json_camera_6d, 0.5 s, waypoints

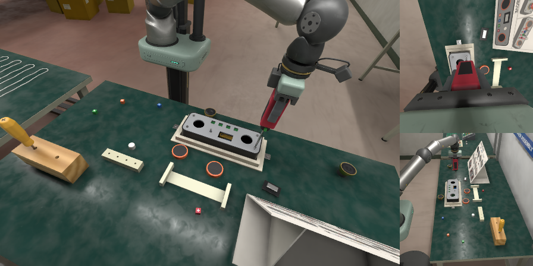R 200 -58 496, -7 65 76, -35 70 -63, 42. Base. Camera 550, 6 -65 -76
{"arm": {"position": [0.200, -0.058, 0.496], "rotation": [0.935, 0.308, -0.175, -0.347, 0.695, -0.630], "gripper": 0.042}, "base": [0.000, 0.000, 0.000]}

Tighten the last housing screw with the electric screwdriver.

{"arm": {"position": [0.200, -0.052, 0.503], "rotation": [0.935, 0.308, -0.175, -0.347, 0.695, -0.630], "gripper": 0.032}, "base": [0.000, 0.000, 0.000]}
